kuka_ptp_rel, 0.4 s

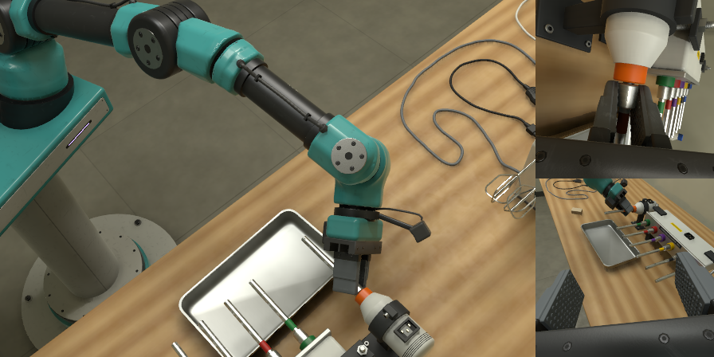R joints 23 3 121 84 51 30, 486 -303 289, 74 64 -21, 67 -67 31, 94. L joints -7 71 34 40 57 -16, 888 14 94, 29 -81 -51, -21 -58 79, 17. Camera 1069 -340 978, -37 43 -82, 85 51 -11

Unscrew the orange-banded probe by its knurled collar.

R: PTP_REL {A1 -0.07, A2 0.05, A3 -0.03, A4 0.01, A5 -0.05, A6 0.01}
L: PTP_REL {A1 1.71, A2 1.80, A3 -3.04, A4 7.31, A5 4.10, A6 0.29}
L: GRIP(31.6)
